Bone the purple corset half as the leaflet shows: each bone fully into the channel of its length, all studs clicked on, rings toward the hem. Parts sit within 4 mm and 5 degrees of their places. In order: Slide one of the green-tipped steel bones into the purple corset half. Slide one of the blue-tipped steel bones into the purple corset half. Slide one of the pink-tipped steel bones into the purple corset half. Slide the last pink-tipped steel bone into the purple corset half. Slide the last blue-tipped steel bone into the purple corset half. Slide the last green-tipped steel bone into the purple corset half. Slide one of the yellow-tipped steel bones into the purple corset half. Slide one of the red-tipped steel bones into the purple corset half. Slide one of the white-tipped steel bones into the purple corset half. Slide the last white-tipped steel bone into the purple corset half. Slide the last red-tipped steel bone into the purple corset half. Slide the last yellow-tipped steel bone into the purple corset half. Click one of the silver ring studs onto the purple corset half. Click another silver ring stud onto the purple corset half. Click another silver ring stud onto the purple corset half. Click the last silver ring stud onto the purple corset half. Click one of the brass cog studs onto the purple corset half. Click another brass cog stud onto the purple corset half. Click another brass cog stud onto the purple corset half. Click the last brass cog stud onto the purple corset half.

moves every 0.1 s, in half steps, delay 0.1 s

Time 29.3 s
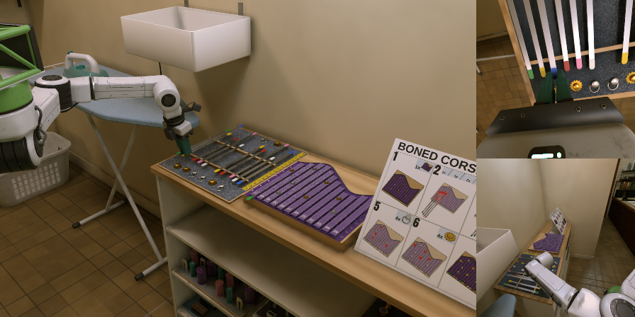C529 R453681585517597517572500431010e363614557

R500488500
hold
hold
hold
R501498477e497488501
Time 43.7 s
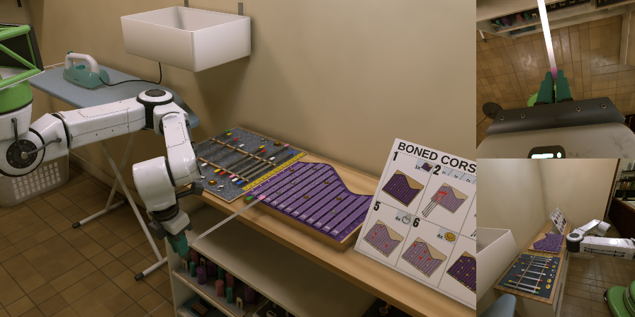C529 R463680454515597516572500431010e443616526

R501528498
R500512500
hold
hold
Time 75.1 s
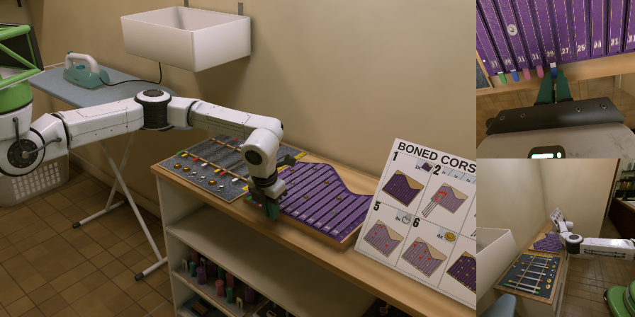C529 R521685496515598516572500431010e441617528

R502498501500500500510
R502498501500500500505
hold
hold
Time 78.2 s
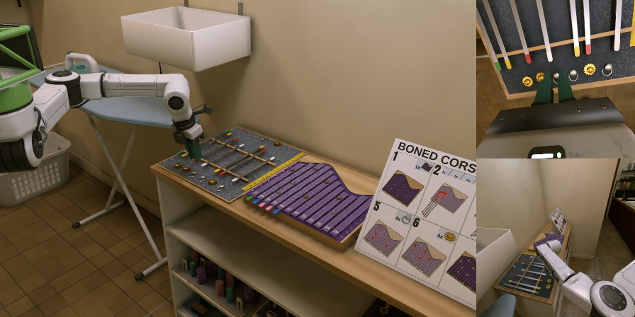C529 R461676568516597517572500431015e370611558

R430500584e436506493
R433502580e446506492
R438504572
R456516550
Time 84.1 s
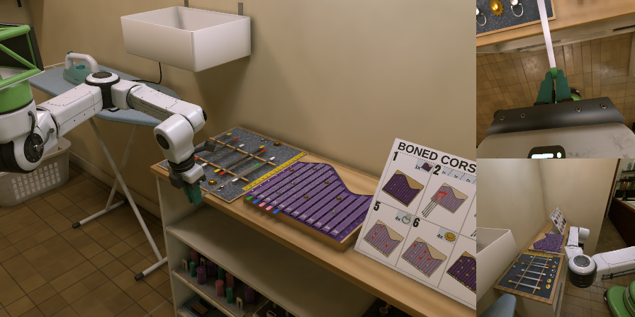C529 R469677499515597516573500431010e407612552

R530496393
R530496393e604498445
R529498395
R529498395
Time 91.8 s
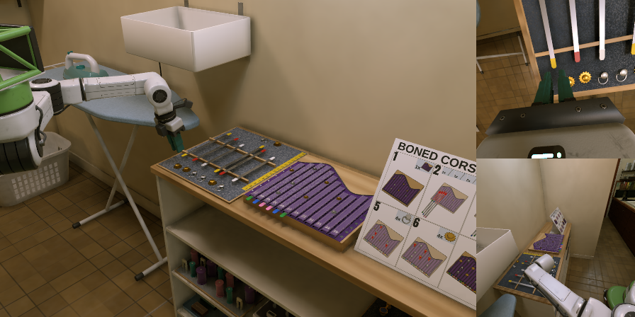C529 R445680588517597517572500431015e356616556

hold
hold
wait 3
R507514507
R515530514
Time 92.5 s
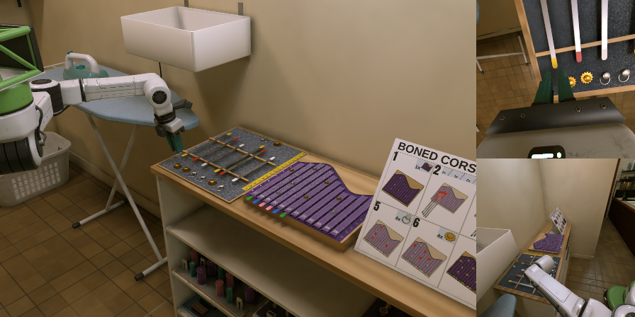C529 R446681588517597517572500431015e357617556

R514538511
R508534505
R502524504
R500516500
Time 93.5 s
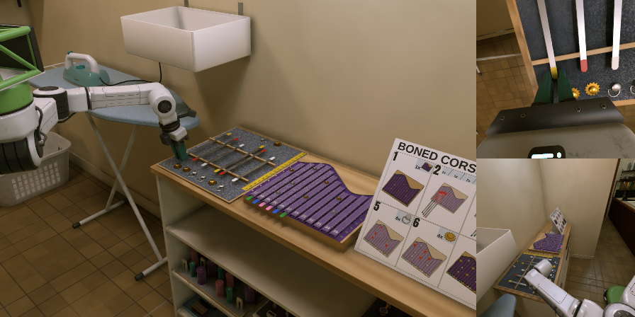C529 R448689590517597517572500431015e359622556

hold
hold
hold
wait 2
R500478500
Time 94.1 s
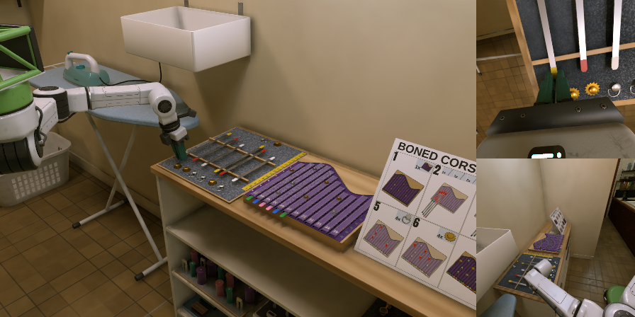C529 R448689590517597517572500431010e359622556

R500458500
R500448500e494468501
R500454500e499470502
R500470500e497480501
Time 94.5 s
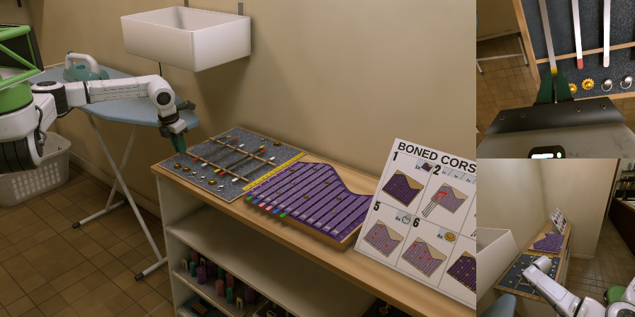C529 R448679590517597517572500431011e359616556

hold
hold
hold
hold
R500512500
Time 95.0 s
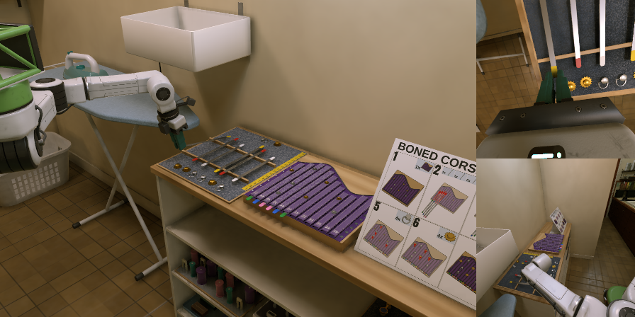C529 R448678590517597517572500431010e359615556

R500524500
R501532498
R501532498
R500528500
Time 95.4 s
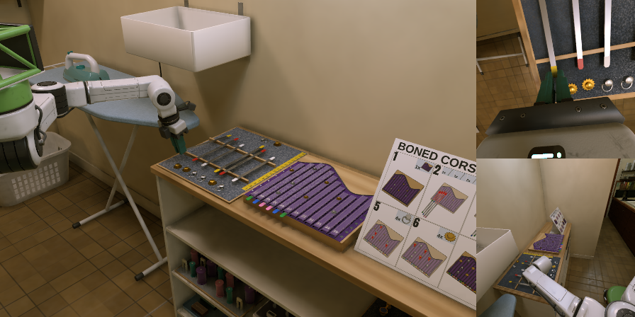C529 R448684590517597517572500431010e359618556

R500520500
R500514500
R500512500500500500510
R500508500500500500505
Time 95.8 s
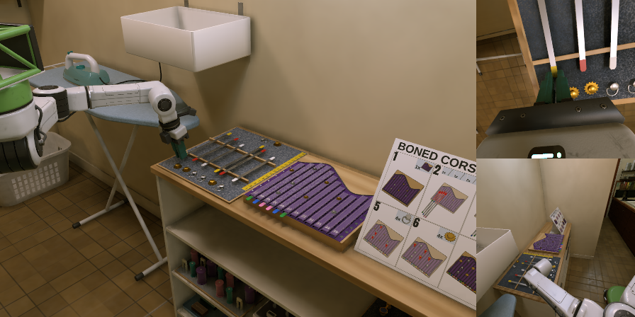C529 R448688590517597517572500431010e359621556

hold
hold
hold
hold
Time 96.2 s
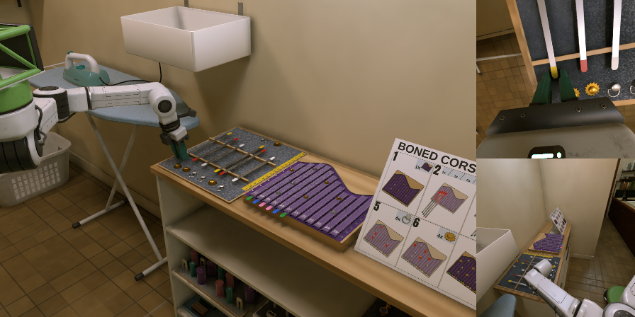C529 R448689590517597517572500431017e360622556

hold
hold
R494482494
R490464489
R487456487e486472500
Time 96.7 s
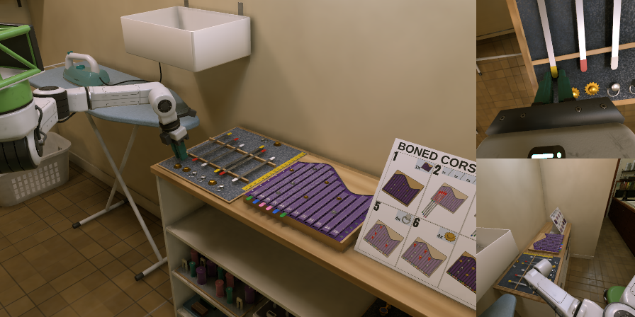C529 R447687590517597517572500431015e359621556

R489462488e484474499
R493476493e493482500
hold
hold
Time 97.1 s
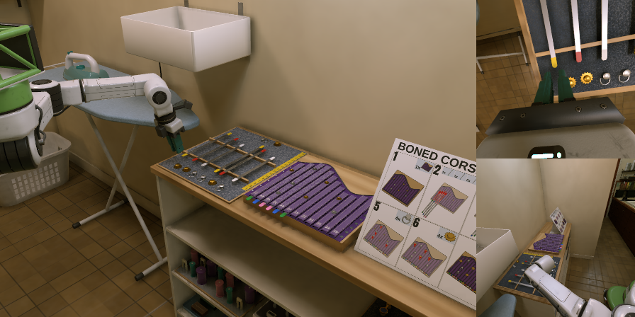C529 R445680588517597517572500431015e356616556

hold
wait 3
R509514508
R518530516
R516538515
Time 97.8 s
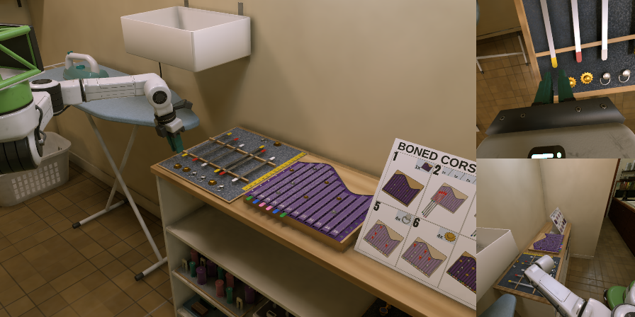C529 R446681588517597517572500431015e357617556

R509532508
R502524504
R500516500
hold
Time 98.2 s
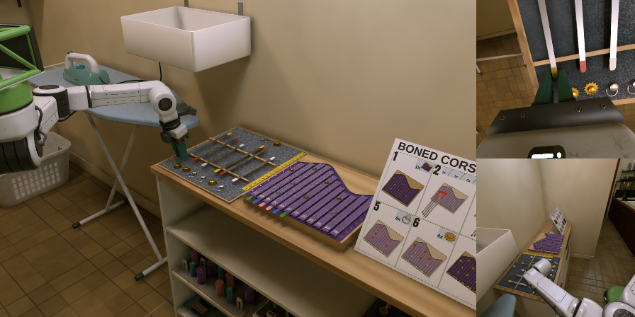C529 R448688591517597517572500431015e360621556

hold
hold
R500500500500500500485
hold
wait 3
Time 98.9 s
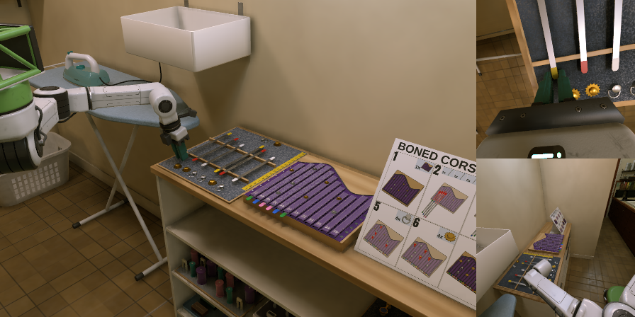C529 R448689591517597517572500431015e360622556

hold
hold
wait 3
R500478500
R501456498
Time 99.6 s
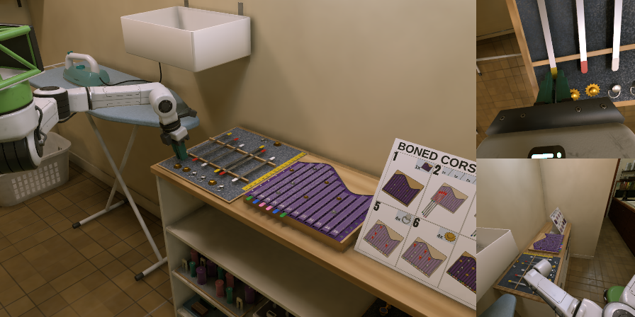C529 R448689590517597517572500431010e360621556

R500448500
R500456500e494468501
R500472500e497480501
Re500494500
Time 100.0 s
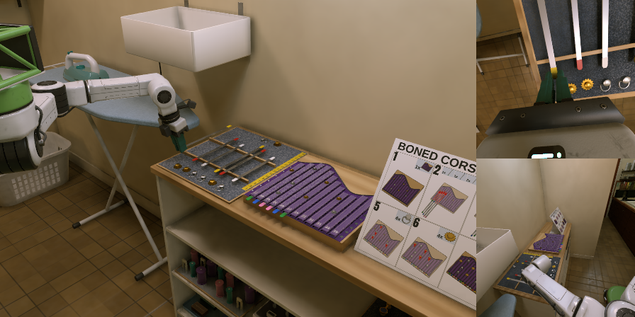C529 R448679591517597517572500431010e359615556

R500498500
hold
R500500500503500499500
hold
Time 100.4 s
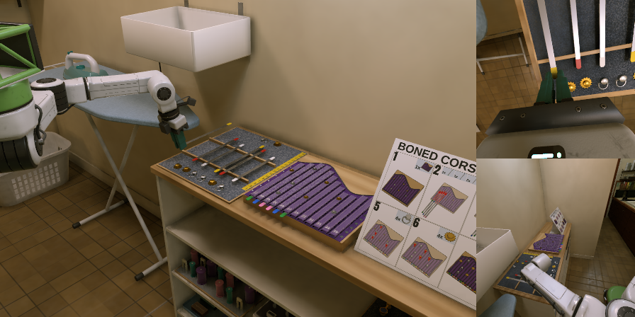C529 R448678590517597517572500431010e360615556

R498500499500500500500
R500498500
hold
hold
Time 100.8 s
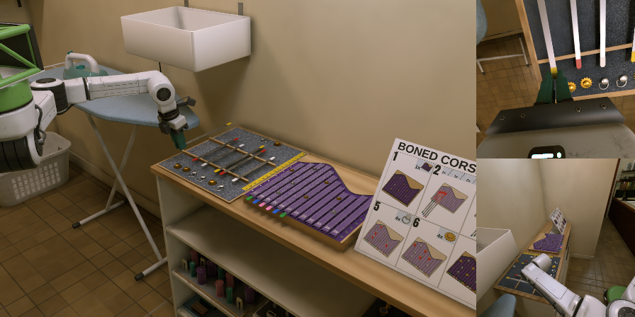C529 R448678591517597517572500431010e359616556

R505500477
R514498452
R522498424
R529498405e512488503
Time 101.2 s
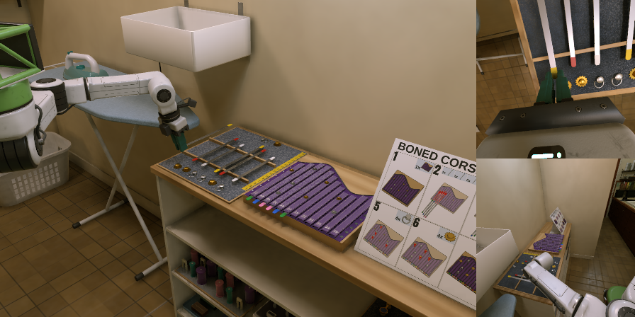C529 R449678586517597518572500431010e359615556

R532498393
R533496391
R533496391
R535498389
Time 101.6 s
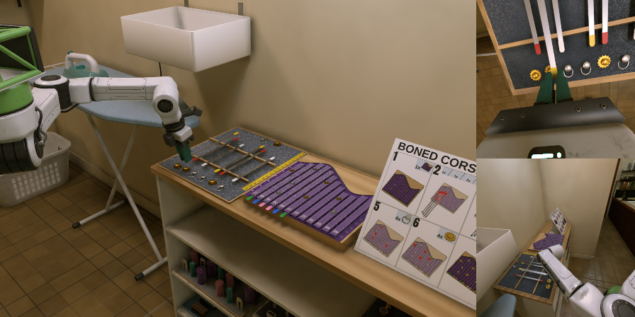C529 R456678565517597518572500431010e364614557

R533498388499500502500e557496503
R532498390e566490501
R533498391
R533498391
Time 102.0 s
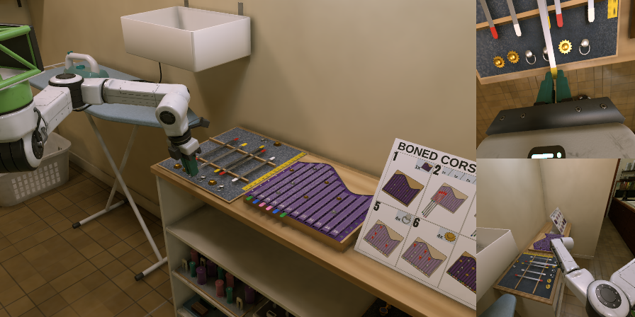C529 R463678542516597518572501431010e375613558

R533496388
R533496388
R532498390497500501500
R533498391e599498470
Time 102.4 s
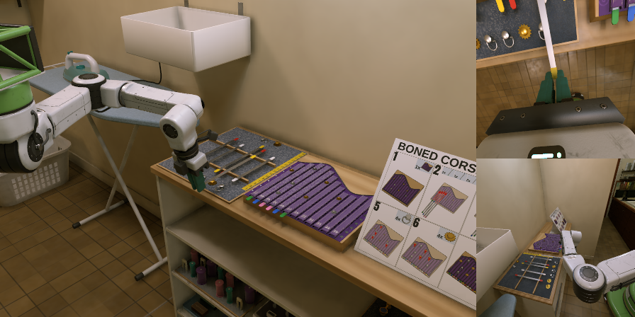C529 R470677518516597518572501431010e393613556

R533498391
R533498388
R532498390
R532498390
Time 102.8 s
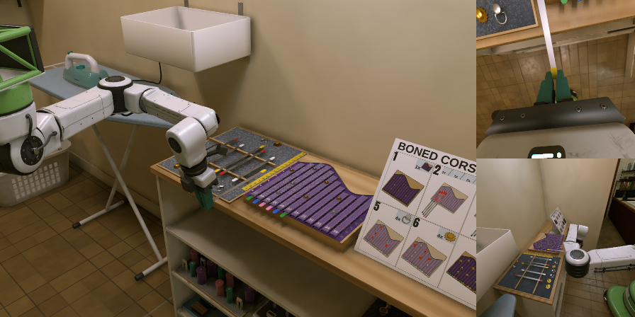C529 R478677492516597517573500431010e420614546

R533498391
R535498389
R535496389e589502419
R531498392e581498417
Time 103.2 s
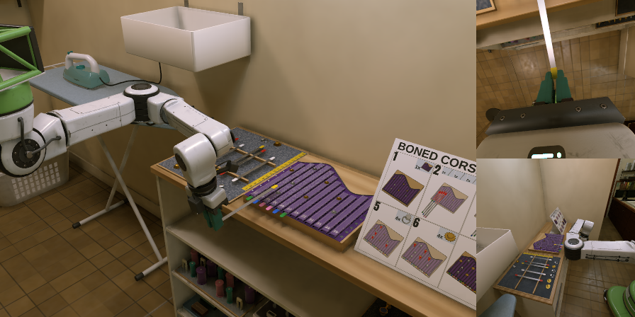C529 R485677469515597517573500431010e440616530

R530502396e572498416
R528508407
R518524438498502499500
R507542471
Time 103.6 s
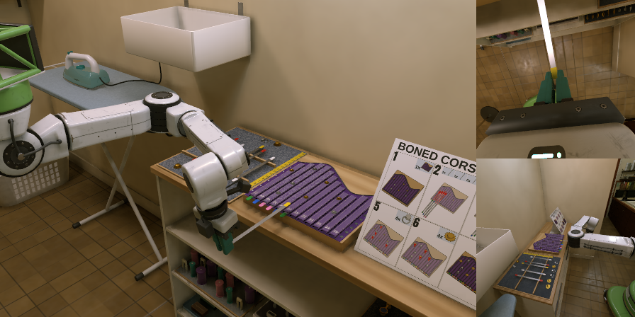C529 R491678449515597517572500431010e452617515

R503542492
R501526498
R500514500
hold
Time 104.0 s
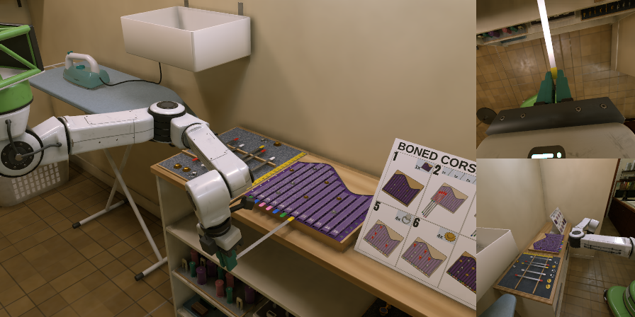C529 R491685447516597516572500431010e452621514

R500500500499500502500
hold
hold
R499498502
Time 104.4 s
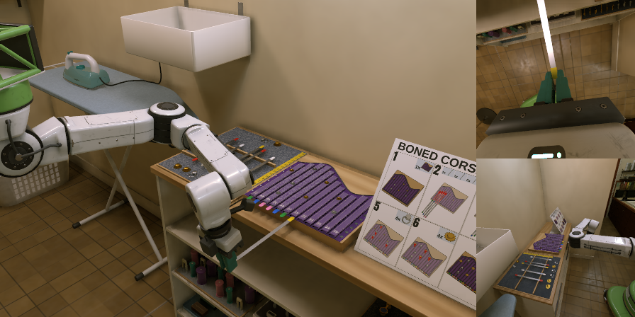C529 R491685447515598516572500431010e452621514

R500498504
R504498509
R509498513
R515500514
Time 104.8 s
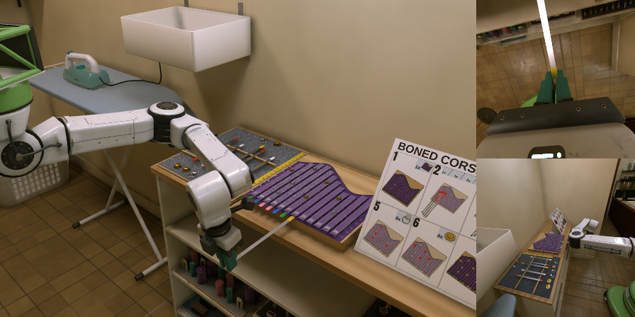C529 R491685448515598516572500431010e452621515

R516500515
R512500510
hold
hold
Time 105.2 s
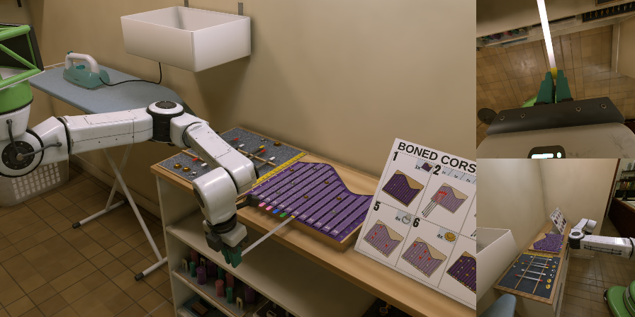C529 R494685450515598516572500431010e451621516

hold
R511498512
R528498527501500498500
R547498546
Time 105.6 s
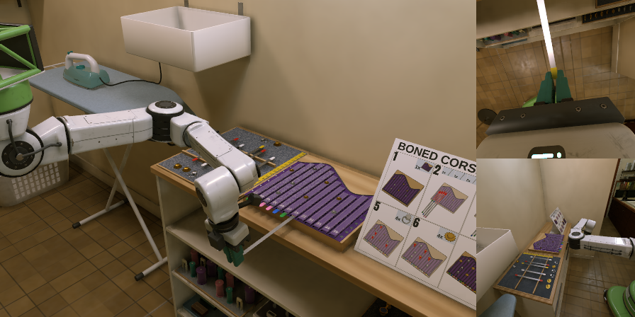C529 R496685452515598516572500431010e451621516

R559500561e489490517
R567500571e490488515
R567498573
R569498574
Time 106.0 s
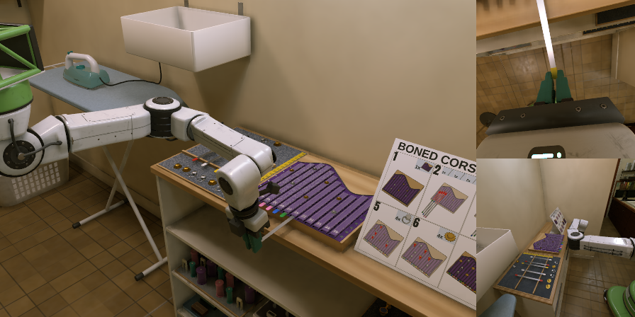C529 R509685465515598516572500431010e449619519

R570500573
R569500570
R564498567
R550498553e508496491
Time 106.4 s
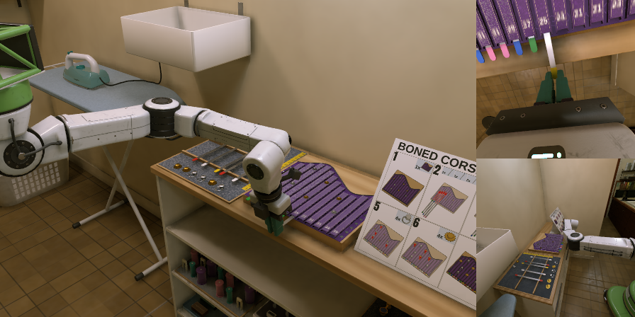C529 R523685480515598516572500431010e448620520

R534500536e507492493
R521498523
R515498514
hold
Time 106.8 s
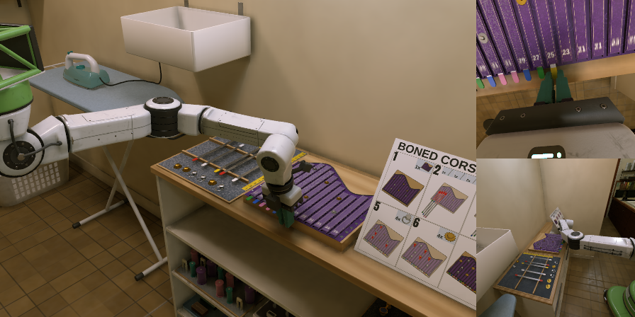C529 R530685488516597516572500431010e449619519

R502500501502500501510
R500500500502500501505
hold
hold
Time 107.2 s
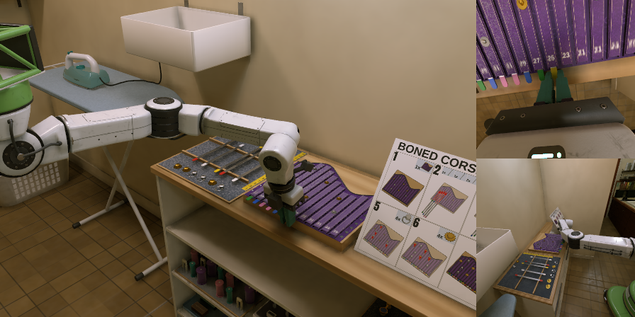C529 R530685488515597516572500431010e450619518

hold
hold
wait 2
R500476500
R495456504
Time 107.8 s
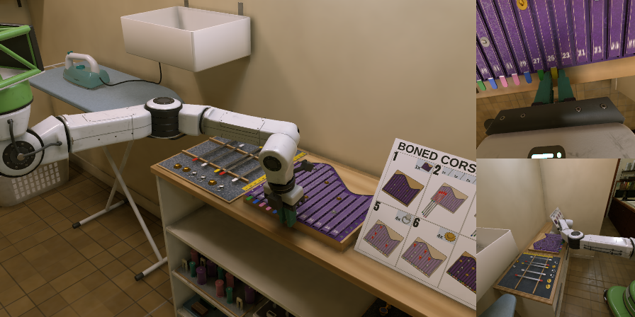C529 R531685488515597516572500431015e450619518

R477452528
R453466555
R437480576
R430492584e426494576
